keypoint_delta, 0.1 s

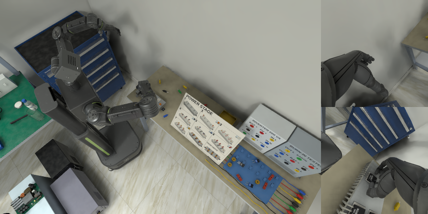R -220 1167 755, 18 98 -1, -66 13 74, 15, tips 14 20 91, 14 58 92, 5 37 59, -8 34 52, -18 34 46. L -409 899 1084, 0 100 0, -83 0 -56, 81, tips 13 10 103, 18 -89 104, 3 -90 105, -11 -90 102, -24 -88 86. Base. Camera 1211, -6 88 47, 100 7 0

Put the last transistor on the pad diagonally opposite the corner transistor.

R501495500497501503503500496t500500500i500500500m500499503r500500502l500500501 L500500500 B500500500
